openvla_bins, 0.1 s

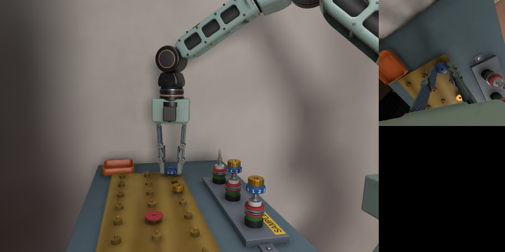R -49 107 772, -2 98 17, 100 3 -5, 32. Base. Camera 1125, 1 -99 -17

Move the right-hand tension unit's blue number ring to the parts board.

128 128 128 128 128 128 81 128 128 128
